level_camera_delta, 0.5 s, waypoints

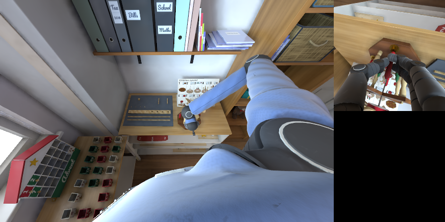R 219 875 503, 20 84 51, -97 24 -2, 0, tips 0 -12 176, 15 4 176, -15 16 179. Base. Head -23 53. Camera 974, 0 80 60, 100 0 0

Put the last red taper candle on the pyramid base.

R502500503500500500500t500506497i500499500m500487495 B500500500 E501500
